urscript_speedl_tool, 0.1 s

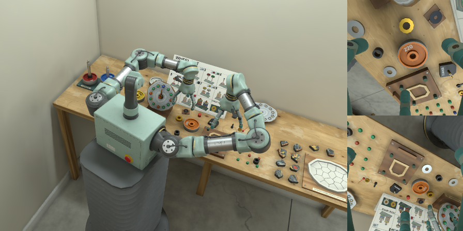R 358 1096 1108, 0 100 0, -92 0 39, 142, tips 0 -82 147, 71 41 147, -71 41 147. L 183 1240 1380, -1 100 -1, 33 1 94, 113, tips 0 64 147, 56 -32 147, -56 -32 147. Base. Camera 1409, 7 70 71, 100 -10 0

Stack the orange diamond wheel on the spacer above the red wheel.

speedl(in_tool([0.000, 0.000, 0.000, 0.00, 0.00, 0.00]), a=5) # right
rq_move(0) # right
set_thumb([0.000, 0.000, 0.000]) # right
set_index([0.000, 0.000, 0.000]) # right
set_middle([0.000, 0.000, 0.000]) # right
speedl(in_tool([-0.140, -0.014, 0.181, -0.03, 0.04, 0.35]), a=5) # left
rq_move(51) # left
set_thumb([0.000, 0.000, 0.000]) # left
set_index([0.000, 0.000, 0.000]) # left
set_middle([0.000, 0.000, 0.000]) # left
set_base([0.000, 0.000, 0.00])
